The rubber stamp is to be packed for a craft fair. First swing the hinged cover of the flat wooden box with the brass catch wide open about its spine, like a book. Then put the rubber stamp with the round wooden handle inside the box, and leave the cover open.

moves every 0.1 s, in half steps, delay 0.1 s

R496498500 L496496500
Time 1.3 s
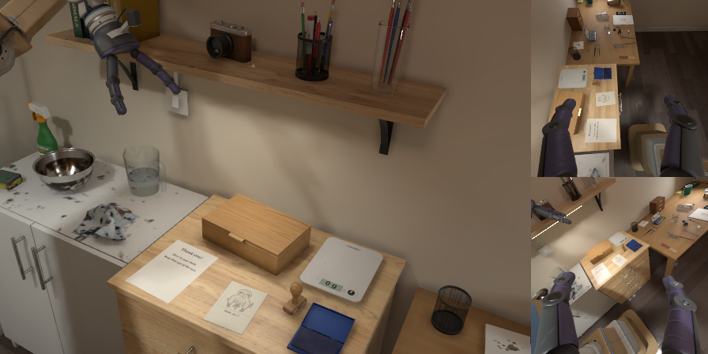C530 R395583378568554549536534413126t500426646i500574647e328560296 L446584469554576463449495414126t500575646i500426647e390541544

R496500500 L496500500
R496510500e504520500 L496510500e498508499
R496522498e506536501 L496522500e496518498
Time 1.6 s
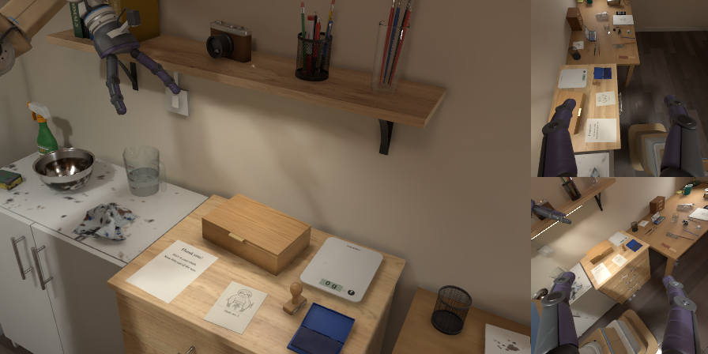C530 R395583378568554549536534413126t500426646i500574647e328561296 L446584469554576463449495414126t500575646i500426647e390542544

R496534498e508548502 L496532498e496528498
R498540499e506554501 L496540498e500536500
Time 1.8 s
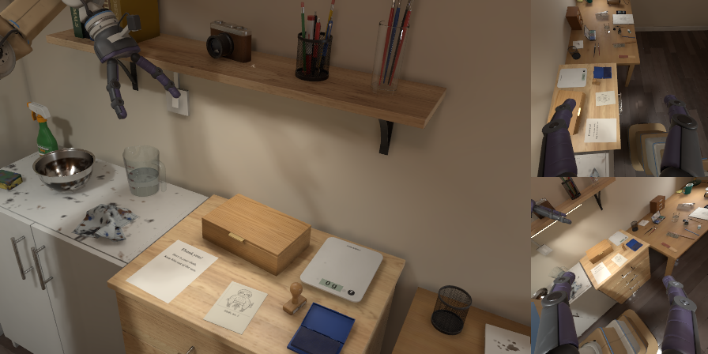C530 R395587378568554550536534413126t500426646i500574647e329566296 L446587469554576463449495414126t500575646i500426647e390545544

R496546500e506556501 L496546500e502542501
R496542500e504550500 L497540501e500540500
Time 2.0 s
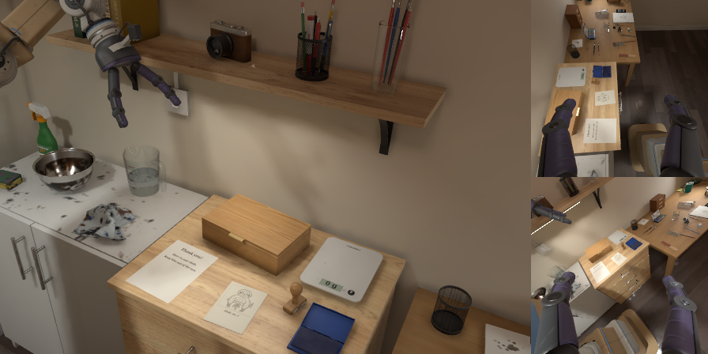C530 R395592378568554550536535413126t500426646i500574647e330572296 L446592469554576463449495414126t500575646i500426647e390549544

R496542500e504548502 L497540501e501540498
R496540500e504548502 L496538500e499538497
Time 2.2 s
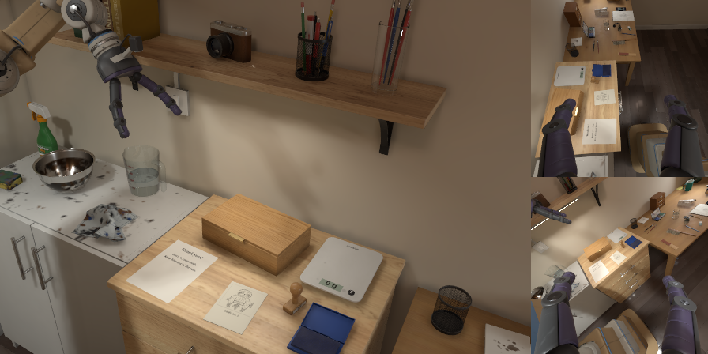C530 R395595378568554550536534413126t500426646i500574647e330574296 L446596469554576463449495414126t500575646i500426647e390552544

R496540498e504550502 L496540500e499540497
R496540498e504548502 L496540500e498540499
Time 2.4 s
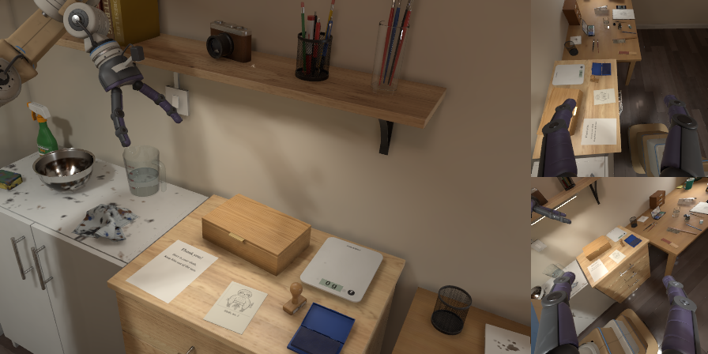C530 R395601378568554550536534413126t500426646i500574647e330582297 L446602469554576463449495414126t500575646i500426647e390558544

R497540501e504548502 L496540498e501540498
R497540501e504548502 L496540498e501538498
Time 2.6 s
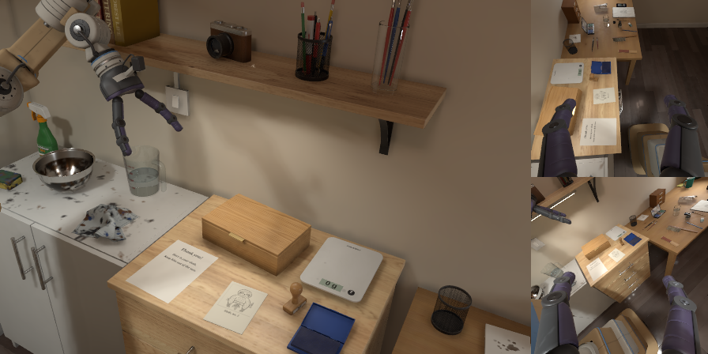C530 R395606378568554550536534413126t500426646i500574647e331587297 L446607469554576463449495414126t500575646i500426647e390563544

R496538498e502546501 L496538500e499538497
R496538498e502546501 L496536500e498540499
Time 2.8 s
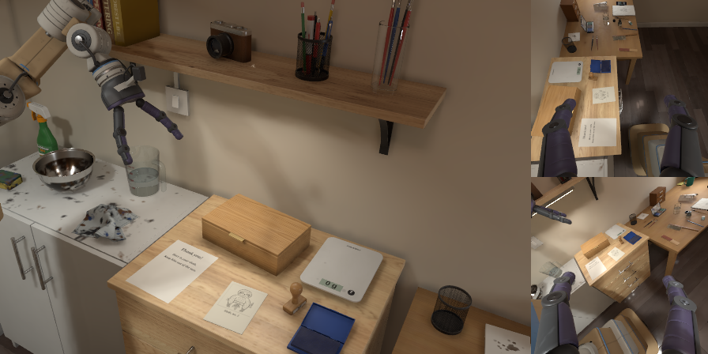C530 R395610378568554550536535413126t500426646i500574647e331592297 L446611469554576463449495414126t500575646i500426647e389567544

R496542500e503548499 L496540500e501542498
R496540500e504548500 L498540499e501540498
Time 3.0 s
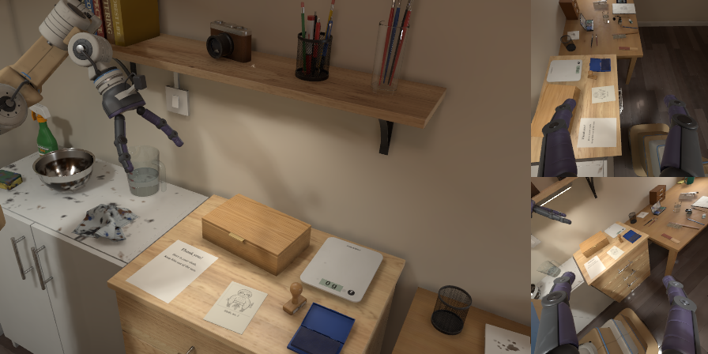C530 R395613378568554550536534413126t500426646i500574647e331594297 L446614469554576463449495414126t500575646i500426647e389569544

R496538498e504546500 L498538499e501538498
R496538498e504544500 L496536500e499538497
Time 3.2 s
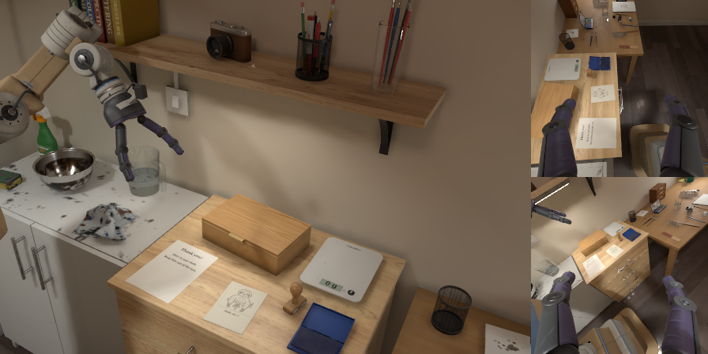C530 R395619378568554550536534413126t500426646i500574647e332602297 L446620469554576463449495414126t500575646i500426647e389576544

R497538501e504546500 L496536500e498538499
R497530501e505538503 L496530500e496532498
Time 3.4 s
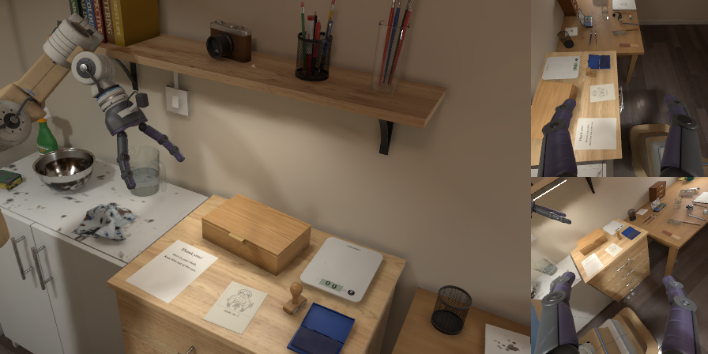C530 R395624378568554549536534413126t500426646i500574647e332606297 L446625469554576463449495414126t500575646i500426647e389580544

R496520500e505530503 L496520500e495526497
R496508500e505518503 L497508501
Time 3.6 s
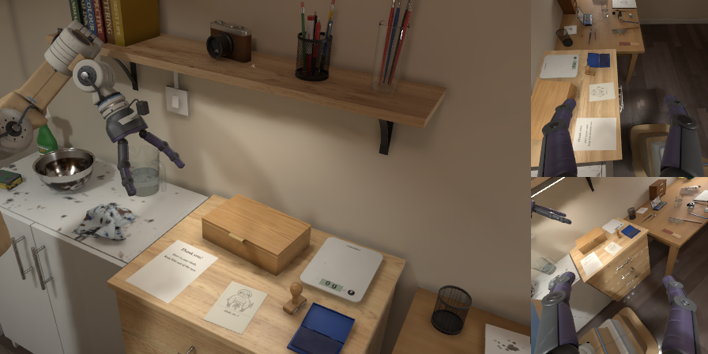C530 R395627378568554550536535413126t500426646i500574647e333610297 L446628469554576463449495414126t500575646i500426647e388584544

hold
hold
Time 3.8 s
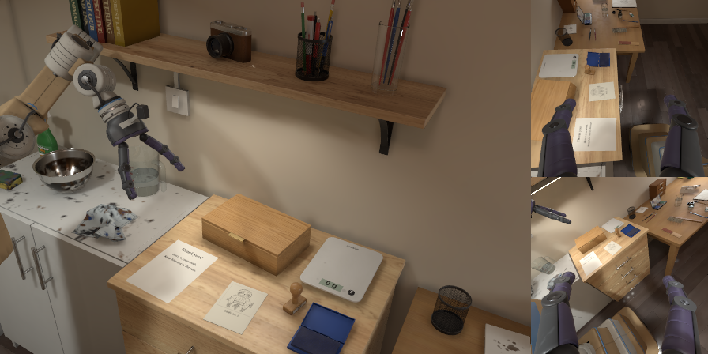C530 R395628378568554550536534413126t500426646i500574647e333610298 L446628469554576463449495414126t500575646i500426647e388584544

hold
hold
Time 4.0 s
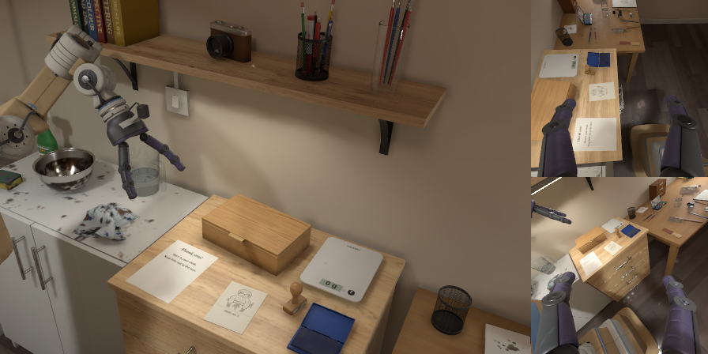C530 R395628378568554550536534413126t500426646i500574647e333610298 L446629469554576463449495414126t500575646i500426647e388584544

R496498498 L496498498
L498496492498500499500
L506494476491504495500
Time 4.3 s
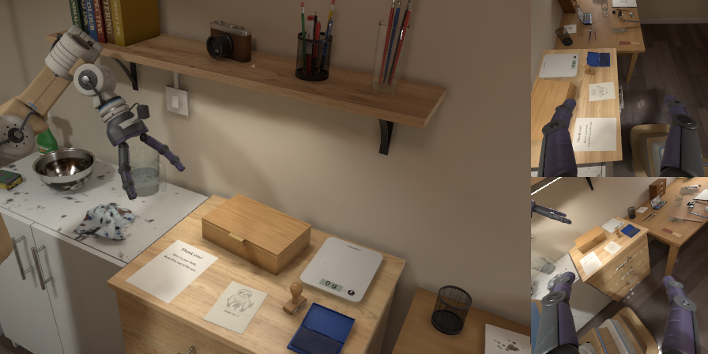C530 R395628378568554549536534413126t500426646i500574647e333610298 L446629469554576463449495414126t500575646i500426647e388584544

L516490450479506493500
L527484426465508490500
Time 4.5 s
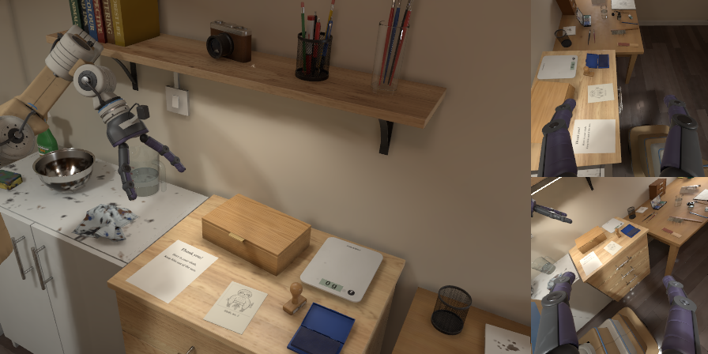C530 R395628378568554550536534413126t500426646i500574647e333610298 L447628466554574460448493415126t500575646i500426647e389585543

L533472406448506488500
L539458398431500488500
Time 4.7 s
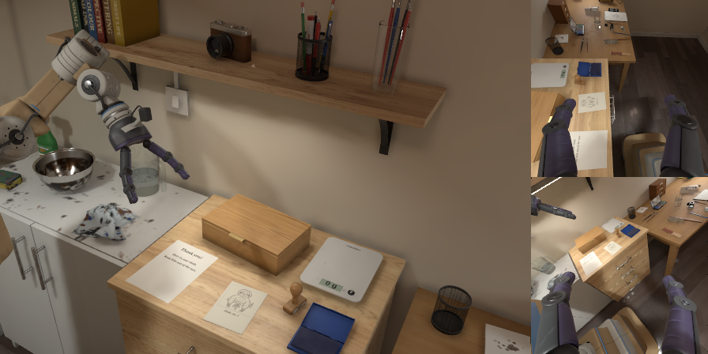C530 R395628378568554549536534413126t500426646i500574647e333610298 L450627458555567450445485418126t500575646i500426647e393588543

L548442408418490492500
L559430432403478498500
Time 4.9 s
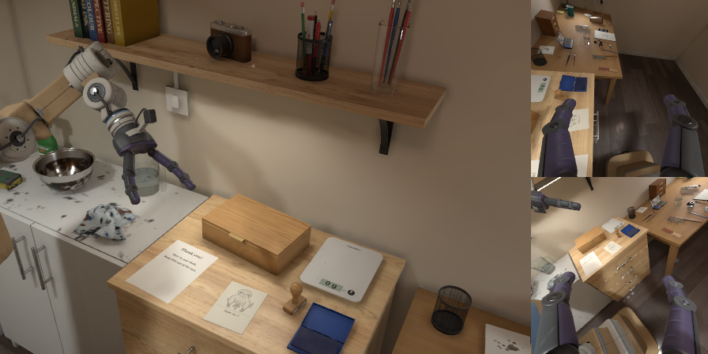C530 R395628378568554549536534413126t500426646i500574647e333610298 L456621444558546433444463426126t500575646i500426647e402600543

Re501502498 L573434478397462506500e539636491
L591454533391444516500e521646486
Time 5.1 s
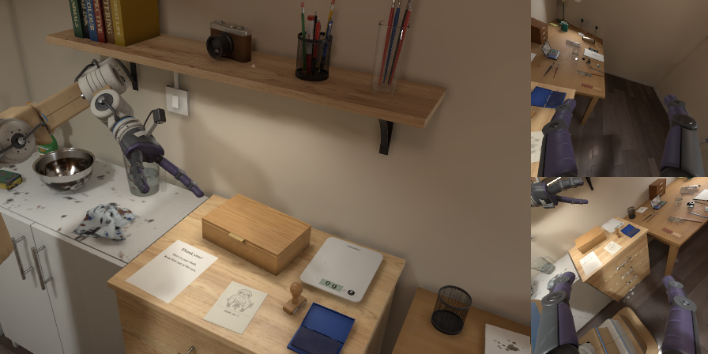C530 R395628378568554549536534413126t500426646i500574647e333610298 L464613438565521427451438439126t500575646i500426647e406613542

L598494596393430529500e494648485
L594544646399418539500e474646486
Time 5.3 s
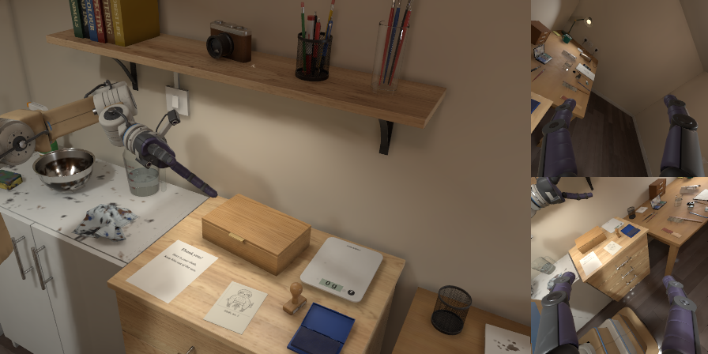C530 R395628378568554549536534413126t500426646i500574647e333610298 L472609441575505434464419453126t500575646i500426647e407620542

L573600680408410548500e455636482
L537646695416406555500e441624479
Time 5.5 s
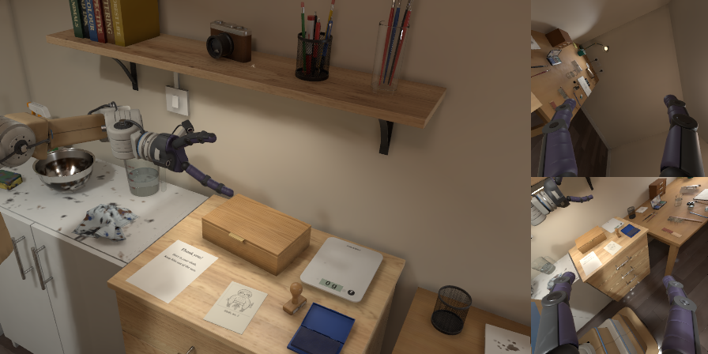C530 R395628378568554549536534413126t500426646i500574647e333610297 L483613456590497457486403479126t500575646i500426647e404634541

L497670687428410557500e434604478
L462674663443416555500e437582477
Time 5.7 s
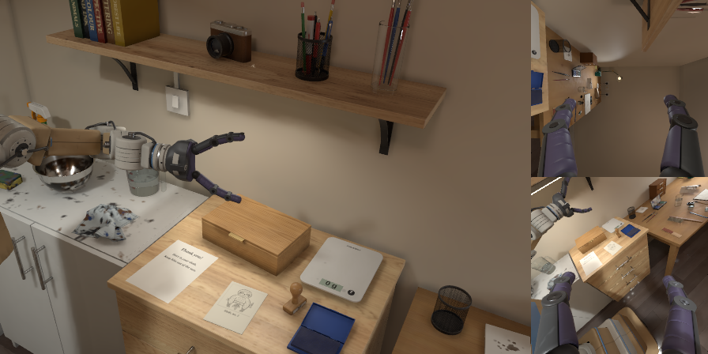C530 R395628378568554550536534413126t500426646i500574647e333610297 L488628477599507488508401509126t500575646i500426647e397647539

L440656631455426549500e446558482
L435628595466442541500e461536488
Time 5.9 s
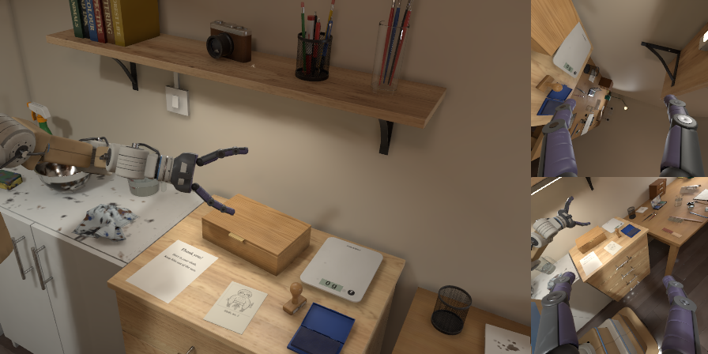C530 R395628378568554550536534413126t500426646i500574647e333610297 L483652499593532518523411540126t500575646i500426647e386660536

L446586562478460529500e476520494
L465544531489478517500e490508497
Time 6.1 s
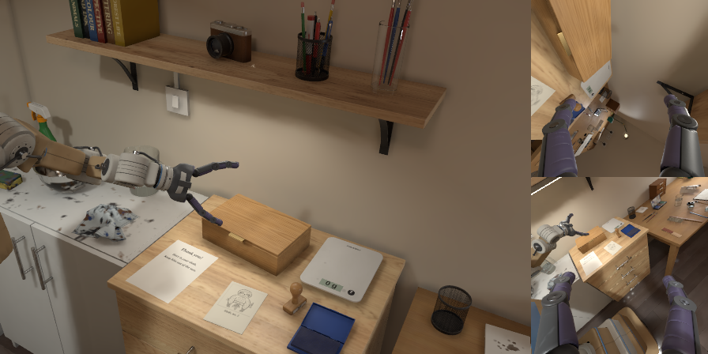C530 R395628378568554550536534413126t500426646i500574647e333610297 L477665508584546529526420554126t500575646i500426647e382663535

L485514510496490507500e503498499
Le509494500
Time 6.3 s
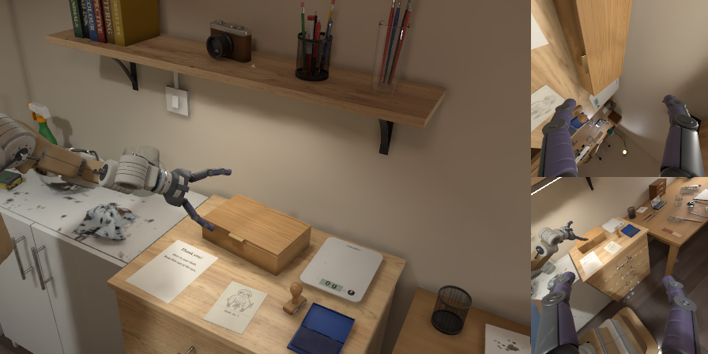C530 R395628378568554550536534413126t500426646i500574647e333610298 L474669510580551532526423558126t500575646i500426647e381663535

hold
hold
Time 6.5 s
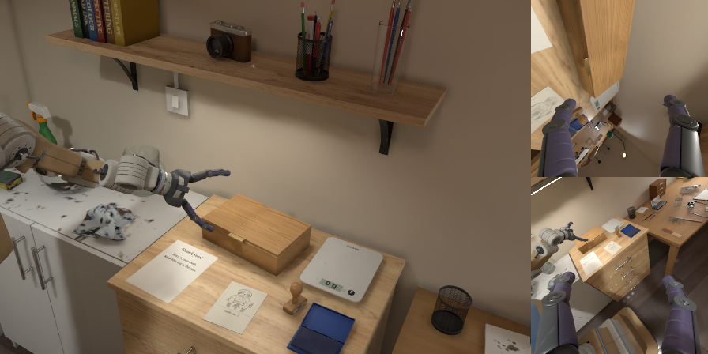C530 R395628378568554550536534413126t500426646i500574647e333610297 L474669511579551533526423558126t500575646i500426647e382662535

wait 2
L496494500
L494492499
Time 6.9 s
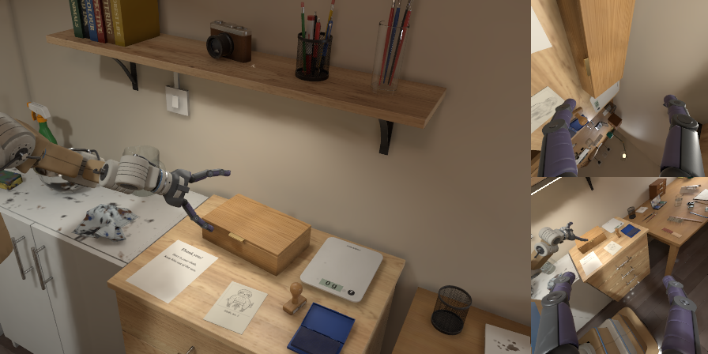C530 R395628378568554550536534413126t500426646i500574647e333610297 L474669511579551533526423558126t500575646i500426647e382662535

hold
hold
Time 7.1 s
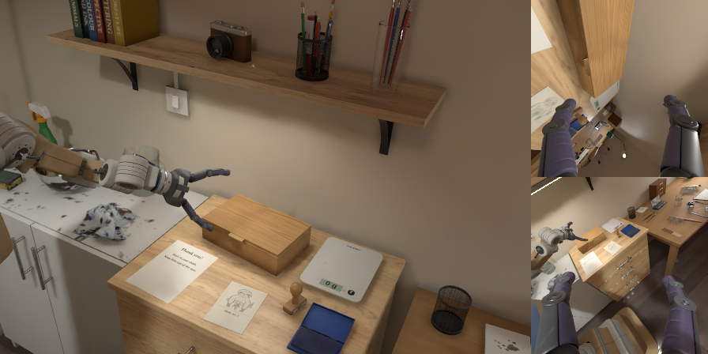C530 R395628378568554550536534413126t500426646i500574647e333610297 L474668511579551533526423558126t500575646i500426647e382662535

L497498501t500499500i500501500
L501510503500500504500t500488500i500512500
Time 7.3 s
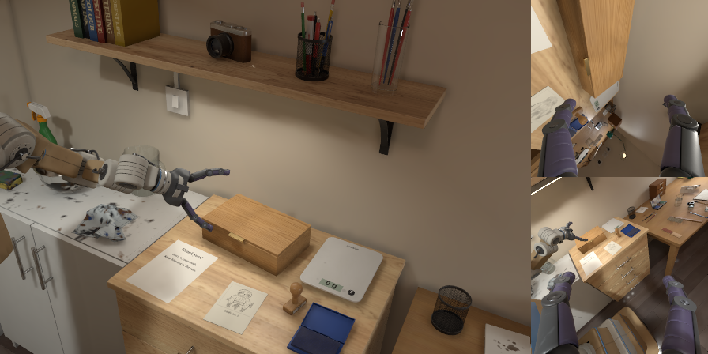C530 R395628378568554549536534413126t500426646i500574647e333610297 L474669511579551533526423558126t500574646i500426647e382662535

L507524504497500510500
L512544507496500516500t500489500i500511500
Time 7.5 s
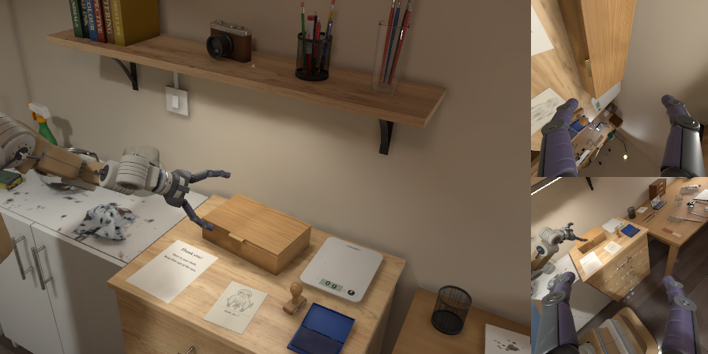C530 R395628378568554549536534413126t500426646i500574647e333610297 L474670511578553533528423558118t500568647i500433647e382664534

L514558508496500520500t500493500i500511500
L516566509495500522500t500494500i500511500
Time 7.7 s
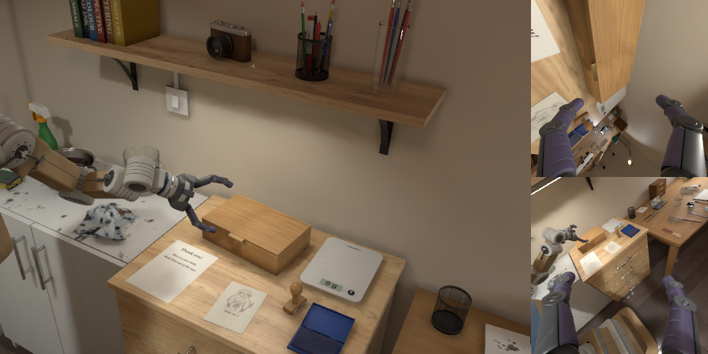C530 R395628378568554549536534413126t500426646i500574647e333610298 L476678512573561532535428560103t500560646i500441647e381674523

L516566509494500524500t500495500i500511500
L514558508495500522500t500494500i500511500
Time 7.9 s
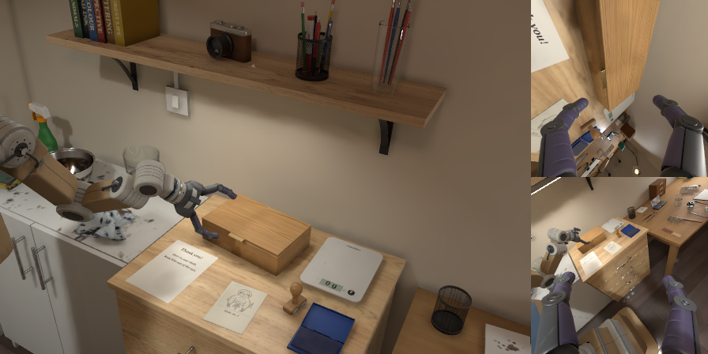C530 R395628378568554549536534413126t500426646i500574647e333610298 L478686513567568530541433561092t500557646i500448647e383679513

L512548507496500516500t500493500i500511500
L509538505497500510500t500492500i500511500
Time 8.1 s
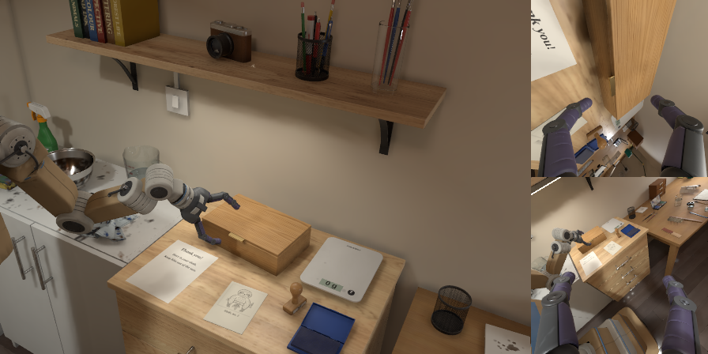C530 R395628378568554549536534413126t500426646i500574647e333610298 L480692513562573528546437562081t500553646i500454647e384681508

L504530505499500506500t500492500i500510500
L503520504t500492500i500505500
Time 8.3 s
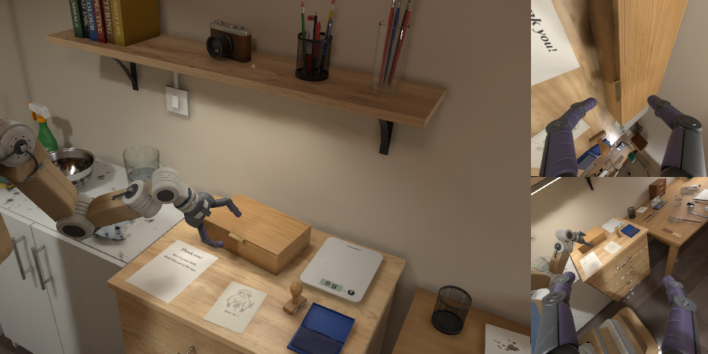C530 R395628378568554549536534413126t500426646i500574647e333610298 L481696514560575528547438563070t500548646i500461647e385681506

L501512503499498502500t500492500i500504500
Lt500493500
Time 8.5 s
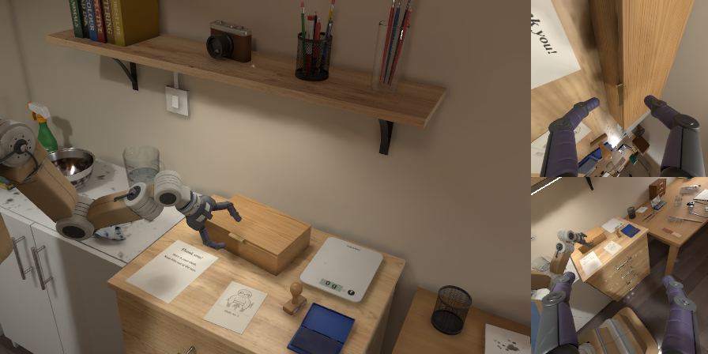C530 R395628378568554549536534413126t500426646i500574647e333610298 L481698514560575528548439563063t500543646i500463647e385681506

L498498499t500500499i500506499
Lt500490498i500519496
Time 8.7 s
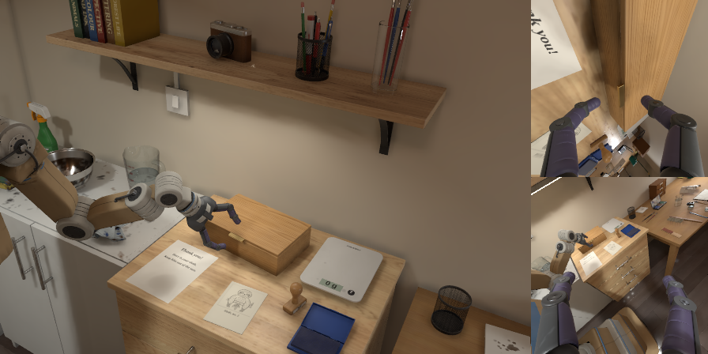C530 R395628378568554549536534413126t500426646i500574647e333610298 L481698514559575528547439564058t500540646i500465647e385681506

Lt500495499i500506499
L499498502i500496501
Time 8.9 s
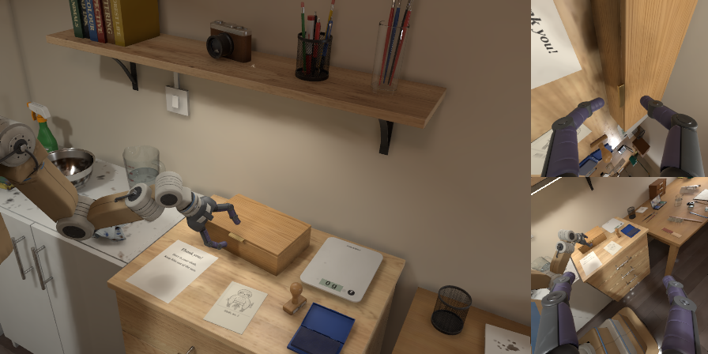C530 R395628378568554550536534413126t500426646i500574647e333610297 L481698514559575528547439564042t500534645i500475645e385681506

L507504508t500501501
L515510515
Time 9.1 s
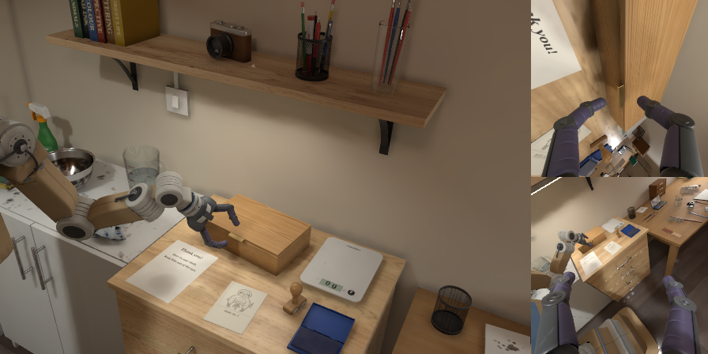C530 R395628378568554550536534413126t500426646i500574647e333610297 L482699515559575528548439563050t500535645i500468647e385681505

L519512519
L518510521500502500500
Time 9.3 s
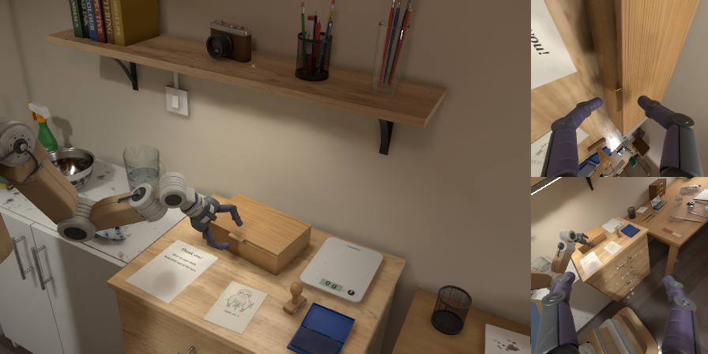C530 R395628378568554550536534413126t500426646i500574647e333610297 L484700517559576528548439564052t500535646i500466647e387682503

L516504520
L513500518500500500500
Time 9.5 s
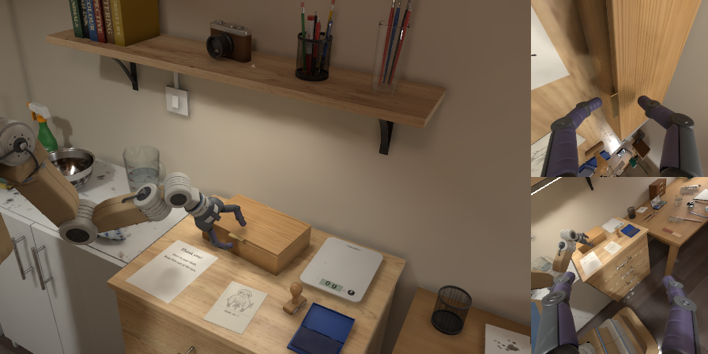C530 R395628378568554549536534413126t500426646i500574647e333610298 L486701519559576527548439563053t500535646i500466647e388682502

L509496516
L508490515
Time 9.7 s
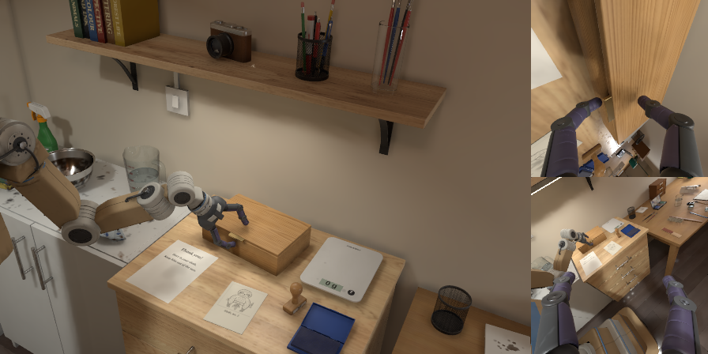C530 R395628378568554550536534413126t500426646i500574647e333610298 L488702521559576527548440564053t500535646i500466647e389681501

L504480509
L501470503
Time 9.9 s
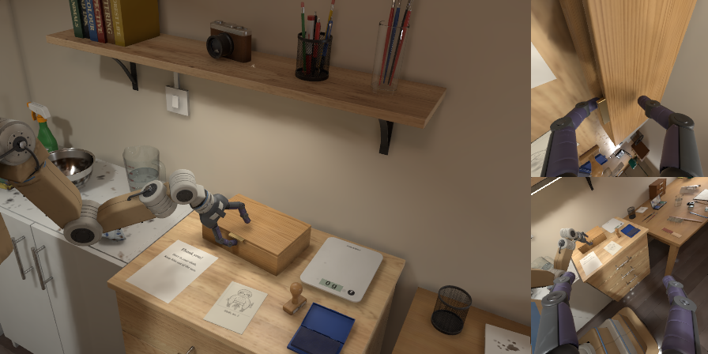C530 R395628378568554550536534413126t500426646i500574647e333610297 L489701522559576527548440564055t500535646i500464647e391681500

L499458502
L502448505i500504499
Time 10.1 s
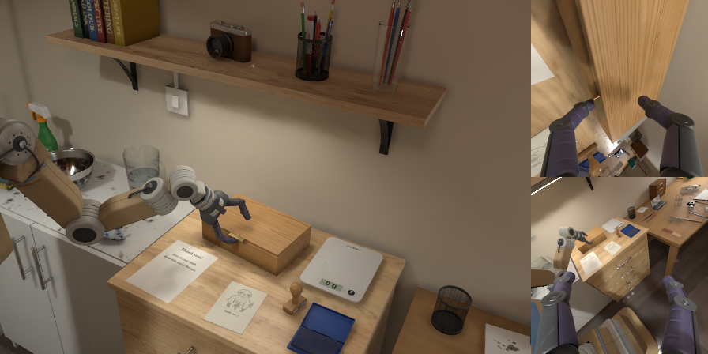C530 R395628378568554550536534413126t500426646i500574647e333610298 L489696522559576528548440563056t500535646i500463647e392680501

L507436513
L514428521i500505499
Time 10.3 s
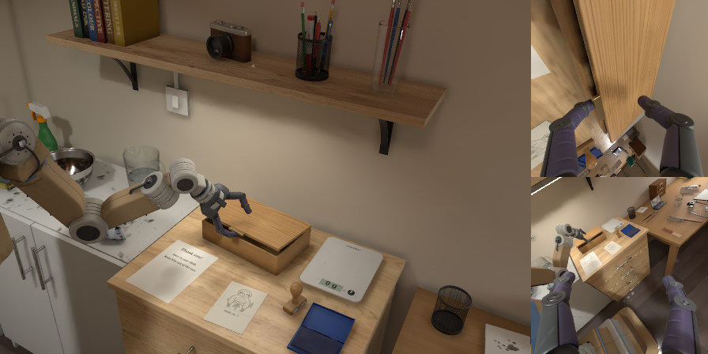C530 R395628378568554549536534413126t500426646i500574647e333610297 L490690523559576528548439563055t500535646i500464647e396679501

L520424534501500498500
L527430542
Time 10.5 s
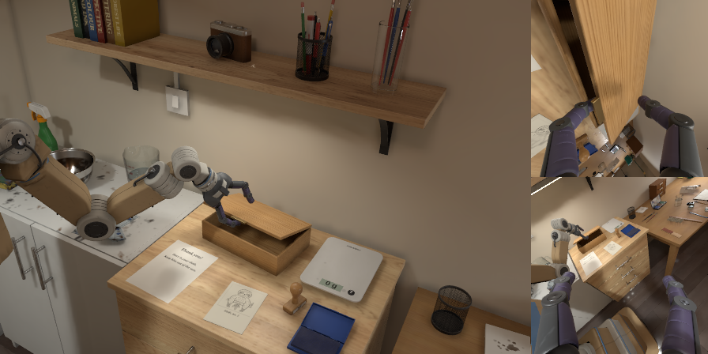C530 R395628378568554550536534413126t500426646i500574647e333610298 L492683527559576528548439563054t500535646i500465646e401676501

L532436549502500496500i500504500
L536444556
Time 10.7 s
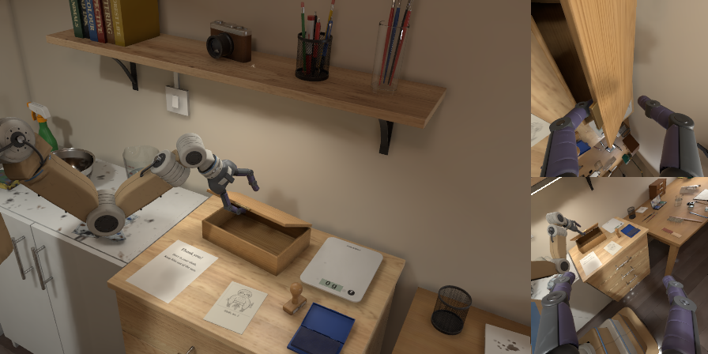C530 R395628378568554550536534413126t500426646i500574647e333610298 L496676532560575528547439563053t500535646i500465646e407671502

L538454559
L541462563502502496500
